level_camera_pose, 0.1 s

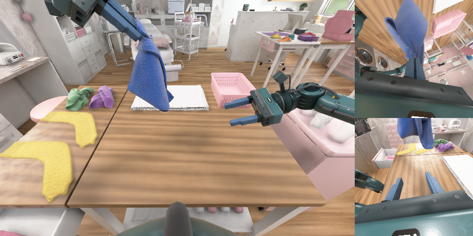R 170 278 351, -94 33 3, -3 -18 98, 60. L -89 52 343, 70 70 14, 31 -48 82, 3. Base. Head 0 40. Camera 1278, 0 64 77, 100 0 0
R543569338406533503497482598060 L478513336570570514531452582003 B500500500 E500500

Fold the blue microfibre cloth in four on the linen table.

R543571338405532502500493600060 L477514336573566518534442574000
